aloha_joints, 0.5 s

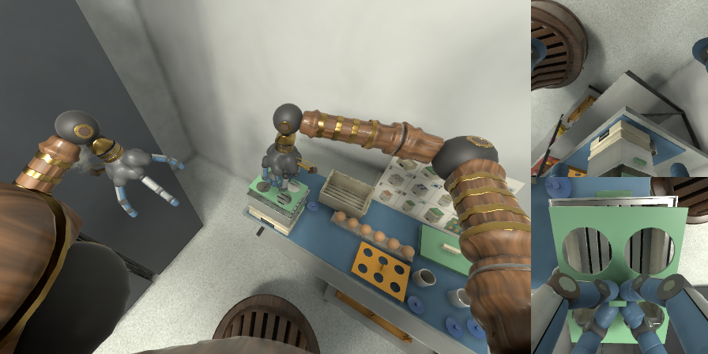R joints 20 80 -92 107 82 -90 -26, 561 70 1062, -4 3 -100, -40 92 4, 10, tips 0 -15 177, 14 -1 176, -1 15 176, -16 0 177. L joints -74 -61 98 130 84 -103 -93, 419 478 1095, 9 -26 -96, 44 88 -20, 195, tips 0 110 179, 110 0 179, 0 -110 179, -110 0 179. Torso joints 450. Base. Camera 109 20 1686, 59 13 -79, 22 -98 0
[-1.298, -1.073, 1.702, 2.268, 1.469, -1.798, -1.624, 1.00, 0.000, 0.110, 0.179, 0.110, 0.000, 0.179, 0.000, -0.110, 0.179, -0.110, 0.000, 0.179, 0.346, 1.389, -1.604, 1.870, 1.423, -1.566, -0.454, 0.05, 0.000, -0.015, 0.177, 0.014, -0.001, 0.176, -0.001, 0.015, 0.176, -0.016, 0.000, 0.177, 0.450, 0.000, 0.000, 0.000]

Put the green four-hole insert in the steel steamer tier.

[-1.297, -1.073, 1.702, 2.267, 1.469, -1.798, -1.624, 1.00, 0.000, 0.110, 0.179, 0.110, 0.000, 0.179, 0.000, -0.110, 0.179, -0.110, 0.000, 0.179, 0.374, 1.363, -1.617, 1.893, 1.384, -1.528, -0.482, 0.00, 0.000, -0.004, 0.170, 0.001, 0.006, 0.168, 0.006, 0.001, 0.168, -0.002, -0.011, 0.168, 0.450, 0.000, 0.000, 0.000]
